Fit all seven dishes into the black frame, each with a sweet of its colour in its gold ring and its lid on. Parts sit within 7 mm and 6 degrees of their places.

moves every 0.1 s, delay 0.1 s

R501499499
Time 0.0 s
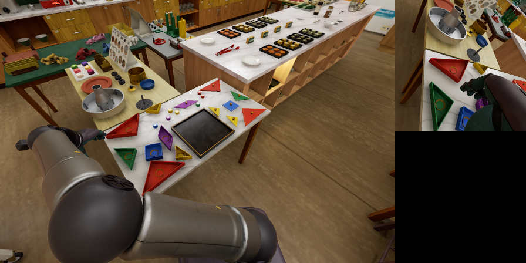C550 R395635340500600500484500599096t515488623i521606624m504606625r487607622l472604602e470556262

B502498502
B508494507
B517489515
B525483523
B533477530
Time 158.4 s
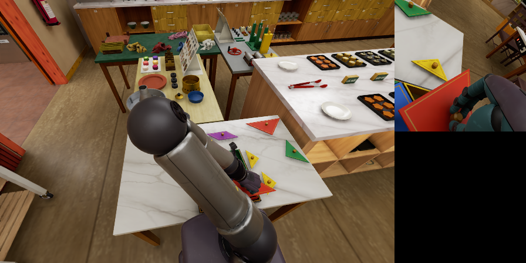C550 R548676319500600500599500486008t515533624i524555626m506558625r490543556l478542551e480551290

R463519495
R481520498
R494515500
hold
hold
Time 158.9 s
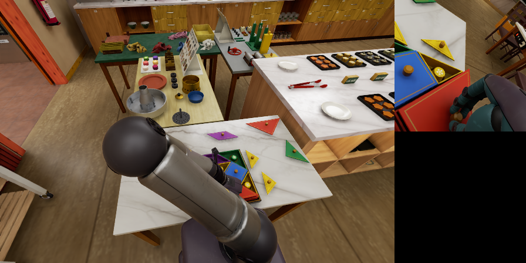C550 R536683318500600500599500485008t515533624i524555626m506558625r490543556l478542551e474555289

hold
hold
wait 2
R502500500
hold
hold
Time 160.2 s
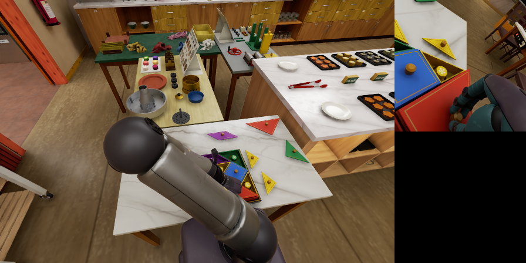C550 R536685318502600500599498485008t515533624i524555626m506558625r490543556l478542551e472559292

R501508499
R501505499
hold
R501501500
hold
hold
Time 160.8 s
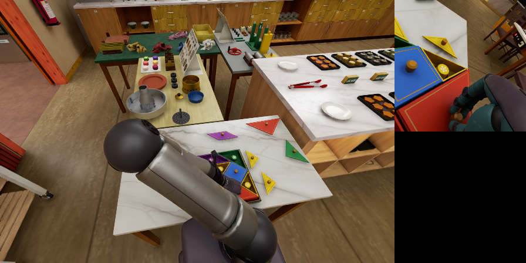C550 R537687318503600500599497484009t515532624i524556626m506558625r490543556l478542551e470561293

Rt501506499i499496499m500497499
Rt501500500i500500501m500499500
Rt500498500i500502500m500502500
Rt500496500i500504500m500504500
Rt500493500i500512499m500509500r500499502l500499501
Rt500493500i500512499m500509500r500498505l500500503
Rt500498500i499507500m501506500r500499504l500499503
Rm501502500r500498506l501498506
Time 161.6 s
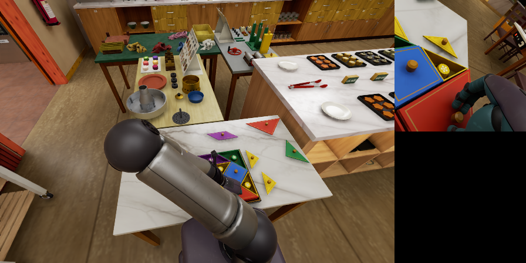C550 R536688318503600500599497484027t515525624i524568625m506567625r490542560l478541553e470561293

R501498499r500499505
R501495499m500499500l500500503
R501490499r500500502l500500502
R501485499r500500502
R505481505500499501500
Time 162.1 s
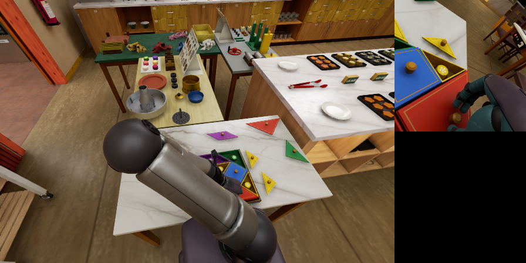C550 R536685318503600500599498484025t515527624i523567626m506567625r490541565l478540559e472559291

R512478516500497500500
R521481530500494500500t500497500i500502500m500503500l501500501
R530488542500491500500
R535495550500490500500i500502500
R538499553500489500500
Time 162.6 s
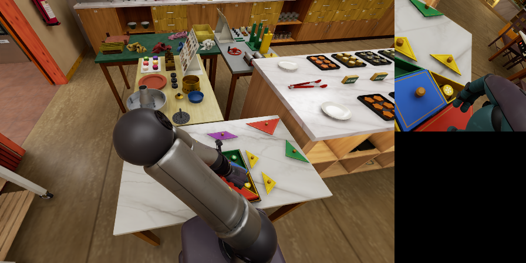C550 R545678331502600500600498494030t515524624i523569626m506569625r490541566l479539560e478555297

R538500554501489500500
R538500553501489500500
R538499553501489500500
R538499553500489500500
R539499554500489500500e538505536
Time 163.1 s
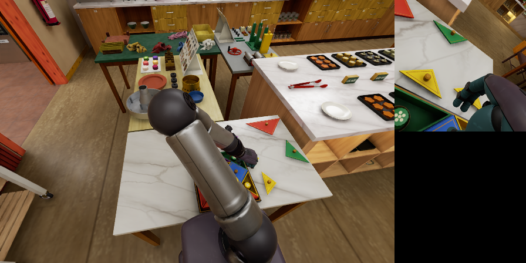C550 R561678355501600500599499510030t515524624i523569626m506570625r490541566l479539560e489558315

R538500554501489500500e541505534
R538500554501489500500e542506531
R538500553501489500500e543507529
R538499553500489500500e544508526
R538499553501489501500
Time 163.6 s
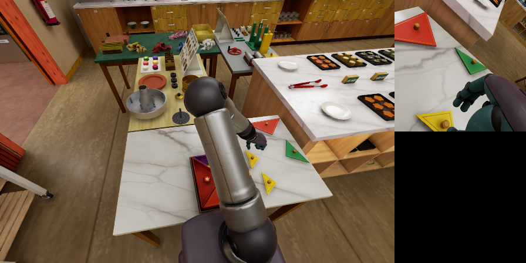C550 R577678379501600500596499526030t515524624i523569626m506570625r490541566l479539560e508561328

R538499553501489501500
R538499553501490500500
R537499553500490500500
R537499553500489500500
R537499553501489500500
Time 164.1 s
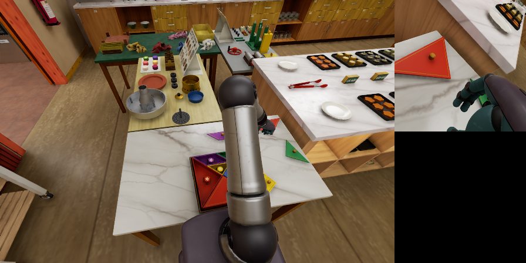C550 R594678402500600499591500542030t515524624i523569626m506570625r490541566l479539560e530566337

R537499553501489500500
R537502553501489500500
R536507553501489500500
R534515549501489500500
R530524543501490500500
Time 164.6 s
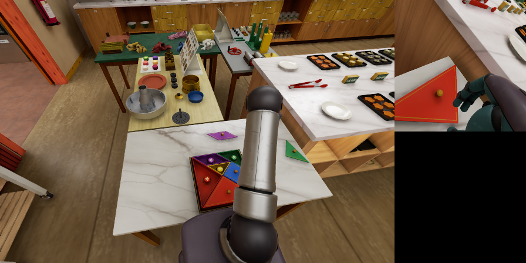C550 R609681425500600500583500556030t515524624i523569626m506570625r490541566l479539560e552581342

R523527533500492500500
R515524522500494500500
R507516512
R503508504
hold
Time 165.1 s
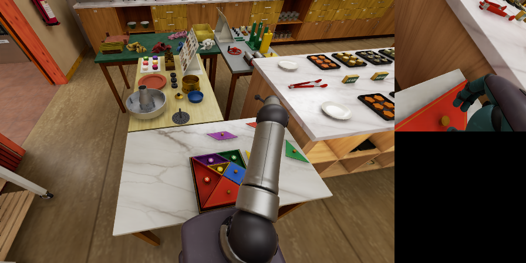C550 R616690435500600499578500563030t515524624i523569626m506570625r490541566l479539560e562597345

R499500500501500500500
hold
hold
hold
R499499498
R498498498
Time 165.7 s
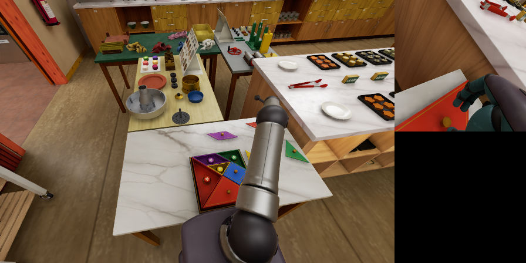C550 R616690435500600500578500563030t515524624i523569626m506570625r490541566l479539560e562597345

R497498498
hold
hold
hold
R500503499
R500508499t500505500i500494500m500496500
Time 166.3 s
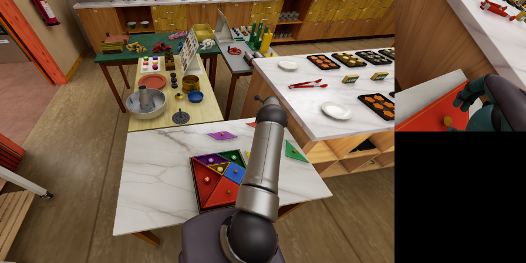C550 R616690435500600500578500563030t515524624i523569626m506570625r490541566l479539560e561597345

R500515499
R500518499t500505500i500494499m500496500
R499518499t500504500i500493499m500495500
R499514499t500504500i500494500
R499508499t500504500i500496500m500495500
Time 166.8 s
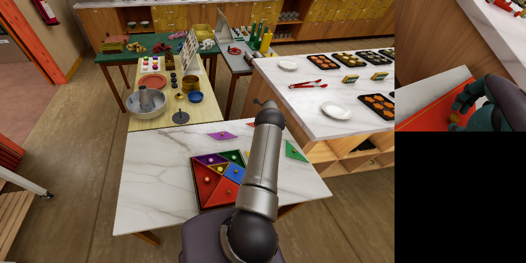C550 R616697435500600500578500563016t515530624i524560625m506563625r490541566l479539560e562602346

R500503499t500504500i500496500m500495500
Rt500499500i500495500m500495500
Rt500499500i500499500m500495500
Rt500504499i500499499m500499499
Rt501511498i499499499m500499499r500500498l500500498
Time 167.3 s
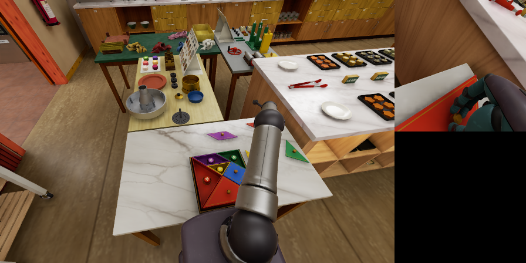C550 R616698435500600500578500563011t515530625i524557625m506558625r490541566l479539560e562603346

Rt501514496i499497498m500498498r500500497
Rt501510498i499496499l500500497
Ri499495498m500496498r500500497
Rr500500497l501500498
Rl501501498
Rt501509497r500500497l501501498
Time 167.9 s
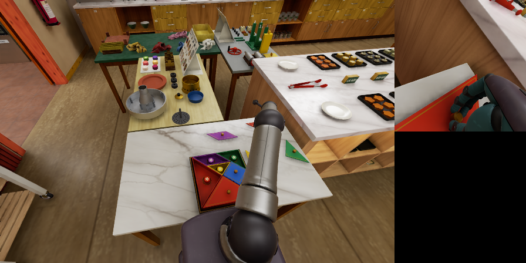C550 R616698435500600500578500563009t515534625i524557625m507559625r490540561l479540555e562603346

hold
Ri499495499m499495498r500500497l500500498
R500496499l500500498
R500489499t501510497r500501497l500500498
R500478499i499494498l500501498
R500465499
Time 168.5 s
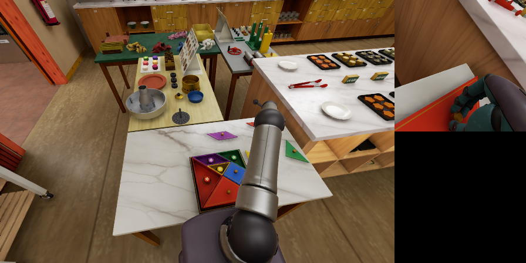C550 R616696435500600500578500563009t515534624i524557626m506559625r490541557l479541552e561601346

R499456498r499501499
R498453497500499500500t501512497i499494498m500494498l500501499
R491457491500496500500r499502499
R480467481500491500500
R467478469500485500500
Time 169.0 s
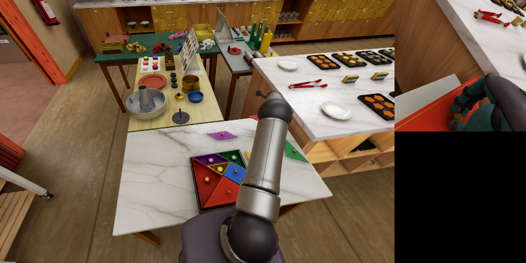C550 R614678433500600500575500566008t515534624i524557625m506559625r490543556l478542551e560585341

R457488460500482500500
R452495455500480500500
R450499454500480501500
R451500453499480501500
R451500453499480501500
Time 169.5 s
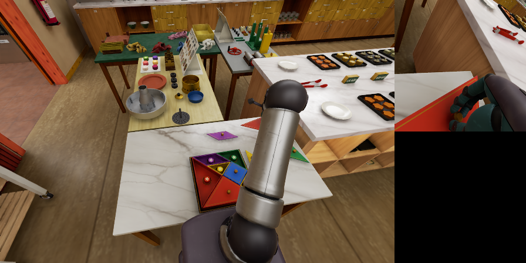C550 R594676415500600501553499585008t515534625i524557625m506559625r490543556l478542551e556563331

R451499453499480500500
R450499453500480500500
R451499453500480500500
R451500453500480501500
R451500453499480501500
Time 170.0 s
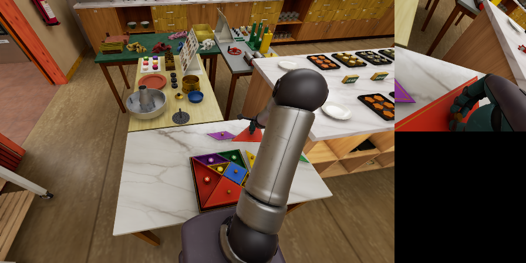C550 R573675395501600501525499597008t515534625i524557625m506559625r490543556l478542551e554551319

R451500454499480501500e497483479
R452500454499480500500e493484481
R451500454500480501500e492486483
R451500453500480501500e492487484
R451500453500480501500e491488485
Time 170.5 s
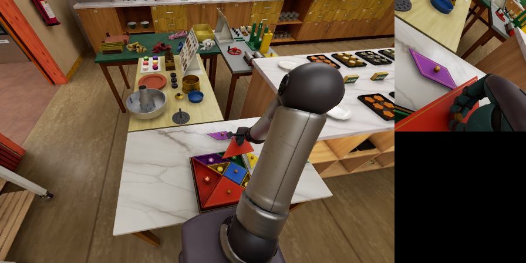C550 R551675375500600500495500600008t515534625i524557625m506559625r490543556l478542551e550544311

R451500453499480500500
R451500454499480500500
R452499454500480500500
R452500454500480501500
R452499453500480501500
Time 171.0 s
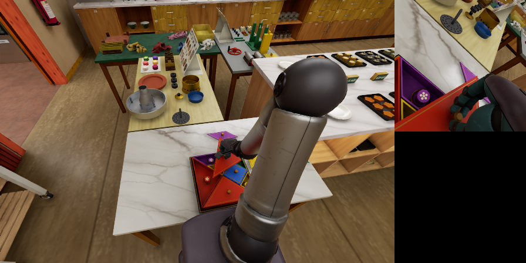C550 R530675355500600500466500594008t515534625i524557625m506559625r490543556l478542551e544539306

R452500453499480501500
R454504456500481500500
R459511461500482500500
R469517470500487500500
R483520483
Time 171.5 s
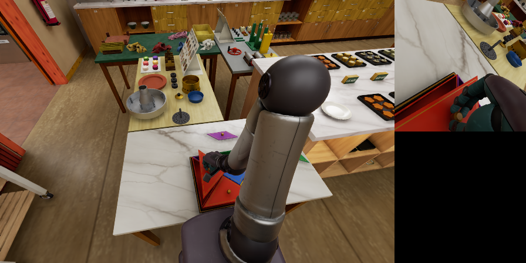C550 R511678338500600500441500581008t515534625i524557625m506559625r490543556l478542551e537540308

R494517492500497501500
R499510498
hold
R501500500500500500500
R501499499
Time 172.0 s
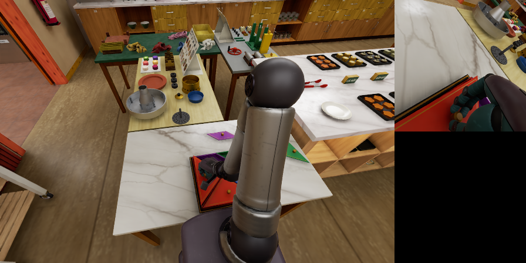C550 R509683336500600500439500579008t515534625i524557625m506559625r490543556l478542551e535544315

hold
R500500499500499500500
R500501498501497500500
R500504498502497500500
R501506498502497500500
R501508498
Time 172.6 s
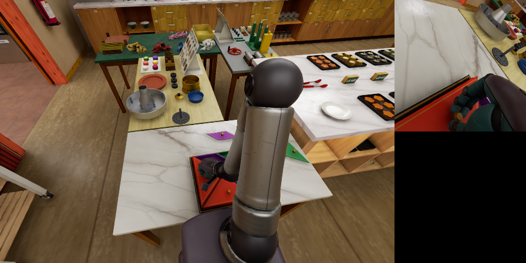C550 R509684336500600502437499577008t515534625i524557625m506559625r490543556l478542551e535545317

R501509499
R501507499
R500504499
hold
hold
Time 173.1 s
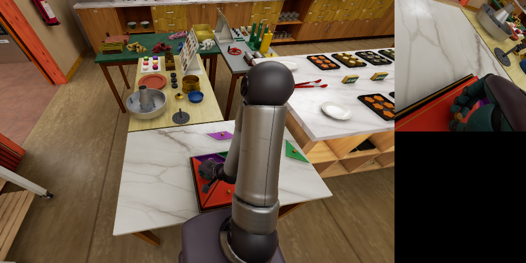C550 R509687336500600502436498577008t515534625i524557625m506559625r490543556l478542551e535548321

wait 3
R501500499t500506498i499497499m500497499
Rt500501500i500499500m500499500
Rt500498500i500502500m500502500
Rt500496500i500504500m500504500
Rt500492500i500510500m500509500r500499502l500499501
Ri500510500m500508500r501496503l501497503
Rt500496500i500506500m500504500r500499505l500499504
Rr500499504l501498504
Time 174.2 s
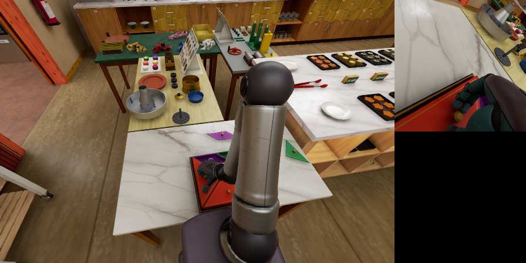C550 R509687336500600502436499577027t515526625i524568626m506568626r490540559l478540553e535549321

Rt500501500r500502505l500499506
Rr500499505
R501498499r500499504
R501494499r500499503
R500490499l501500501
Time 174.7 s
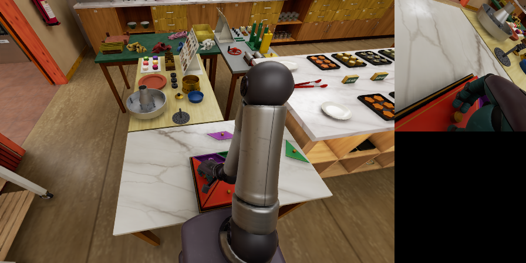C550 R509686336500600502436499577025t515527625i524567626m506567625r490540566l478539559e535548320

R500485499
R503482506
R508479518
R514482533t500497500i500502500m500502500
R520489546
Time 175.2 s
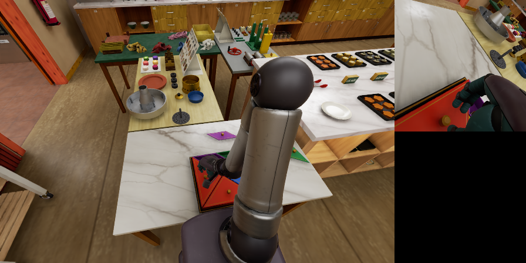C550 R511679341500600502436498577026t515526625i524568626m506568626r490540566l479539560e539541310

R523495555
R524499559499500500500
R524499560
R525499560
R525499559500501500500e527519515
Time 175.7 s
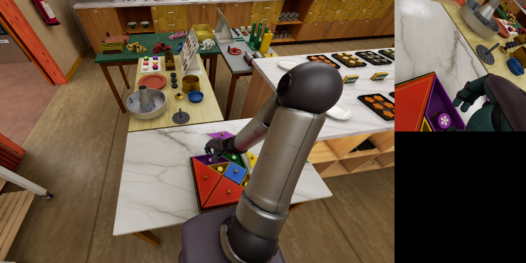C550 R521678366500600501436500577030t515524625i524569626m506569626r490540566l479539560e554546313

R525499559
R524499559
R523499559
R523502558
R523507557
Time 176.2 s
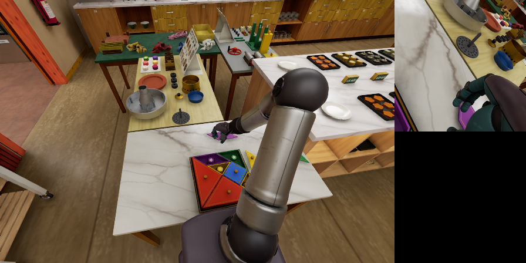C550 R531679392500600500437500577030t515524625i524569626m506569626r490540566l479539560e552554324

R522515553499501500500
R520524547e498538533
R515527537e503537528
R510524524
R506515513
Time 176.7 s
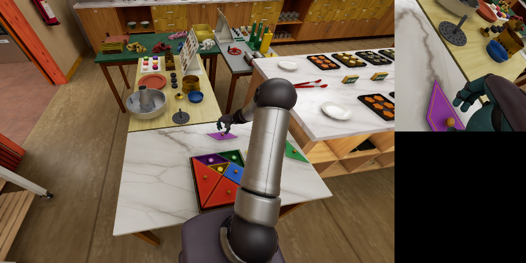C550 R539688411500600499437501578030t515524625i524569626m506569626r490540566l479539560e550569336

R503507505
R501502501
hold
hold
R499503499
R499508499t500507500i500494500m500495500
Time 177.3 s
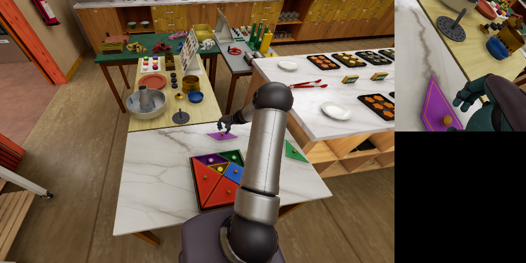C550 R540690413500600499437500578030t515524625i524569626m506569626r490540566l479539560e551571338

R499515499501500499500
R500518499t500507500i499494500m500494500
R500518499t500506500i499494500m500494500
R500514500t500505500i500494500m500494500
R500508499t500505500i500494500m500494500
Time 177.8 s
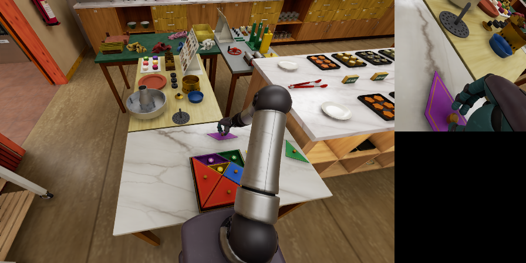C550 R540697413501600500437500578014t515532625i523561626m506562626r490540566l479539560e553576340

R500504499t500502500i500494500m500494500
Rt500505498i499498499m500499499
Rt501510497i499497498m500498498r500500498l500500498
Rt501514495i499496497m500497497r500500497
R500499499t501512496i499495498l501500497
